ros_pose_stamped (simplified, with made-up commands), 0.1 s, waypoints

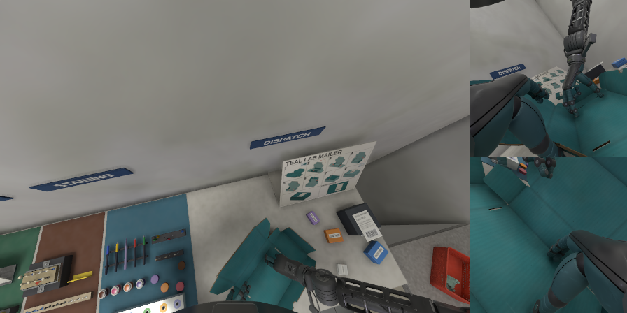R 73 -191 15, -1 1 -100, 40 91 0, 88, tips 15 -5 125, 23 100 125, 8 96 123, -10 41 65. L -11 -16 79, 52 -46 -72, -54 48 -69, 96, tips 14 11 123, 23 -104 125, 6 -104 126, -10 -40 66. Base. Head 0 66. Camera 219 0 860, 41 0 -91, 0 -100 0
right_pose: {position: {x: 0.0726, y: -0.1908, z: 0.0153}, orientation: {x: -0.207, y: -0.978, z: -0.002, w: 0.004}}
right_gripper: {position: 0.0882}
right_thumb: {thumb_x: 0.0147, thumb_y: -0.0053, thumb_z: 0.1247}
right_index: {index_x: 0.0233, index_y: 0.0999, index_z: 0.1253}
right_middle: {middle_x: 0.0081, middle_y: 0.0958, middle_z: 0.1231}
right_ring: {ring_x: -0.0098, ring_y: 0.0405, ring_z: 0.0645}
left_pose: {position: {x: -0.0111, y: -0.0159, z: 0.0790}, orientation: {x: -0.382, y: 0.845, z: -0.341, w: 0.153}}
left_gripper: {position: 0.0960}
left_thumb: {thumb_x: 0.0143, thumb_y: 0.0106, thumb_z: 0.1231}
left_index: {index_x: 0.0234, index_y: -0.1042, index_z: 0.1248}
left_middle: {middle_x: 0.0059, middle_y: -0.1037, middle_z: 0.1256}
left_ring: {ring_x: -0.0099, ring_y: -0.0403, ring_z: 0.0658}
base: {forward: 0.0000, left: 0.0000, turn_left: 0.000}
head: {pan: 0.000, tilt: 1.151}

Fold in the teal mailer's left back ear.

right_pose: {position: {x: 0.0726, y: -0.1950, z: 0.0074}, orientation: {x: -0.208, y: -0.978, z: 0.011, w: 0.006}}
right_thumb: {thumb_x: 0.0149, thumb_y: -0.0045, thumb_z: 0.1249}
right_index: {index_x: 0.0233, index_y: 0.0991, index_z: 0.1252}
right_middle: {middle_x: 0.0064, middle_y: 0.0984, middle_z: 0.1255}
right_ring: {ring_x: -0.0098, ring_y: 0.0403, ring_z: 0.0646}
left_pose: {position: {x: -0.0092, y: -0.0383, z: 0.0932}, orientation: {x: -0.382, y: 0.845, z: -0.341, w: 0.153}}
left_thumb: {thumb_x: 0.0149, thumb_y: 0.0109, thumb_z: 0.1238}
left_middle: {middle_x: 0.0059, middle_y: -0.1039, middle_z: 0.1256}
left_ring: {ring_x: -0.0100, ring_y: -0.0403, ring_z: 0.0659}
base: {forward: 0.0000, left: -0.0002, turn_left: 0.000}
head: {pan: 0.004, tilt: 1.152}
